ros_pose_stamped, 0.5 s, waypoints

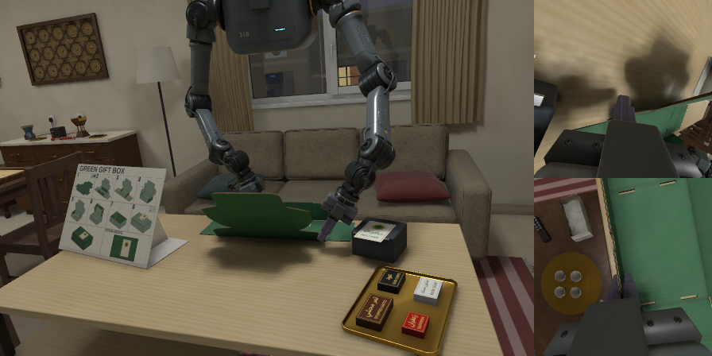R 246 -7 29, 2 42 -91, 100 0 2, 7. L 448 237 44, 21 -52 -83, -1 -85 53, 0. Base. Camera 1462 448 545, -90 -32 -29, -31 95 -10
right_pose: {position: {x: 0.2456, y: -0.0071, z: 0.0288}, orientation: {x: -0.689, y: -0.692, z: -0.162, w: 0.145}}
right_gripper: {position: 0.0074}
left_pose: {position: {x: 0.4480, y: 0.2365, z: 0.0444}, orientation: {x: 0.956, y: 0.026, z: 0.100, w: 0.276}}
left_gripper: {position: 0.0000}
base: {forward: 0.0000, left: 0.0000, turn_left: 0.000}

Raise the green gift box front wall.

right_pose: {position: {x: 0.2468, y: -0.0080, z: 0.0278}, orientation: {x: -0.696, y: -0.685, z: -0.140, w: 0.164}}
right_gripper: {position: 0.0000}
left_pose: {position: {x: 0.4450, y: 0.2345, z: 0.0431}, orientation: {x: 0.956, y: 0.026, z: 0.100, w: 0.276}}
left_gripper: {position: 0.0002}
base: {forward: 0.0000, left: 0.0001, turn_left: 0.000}
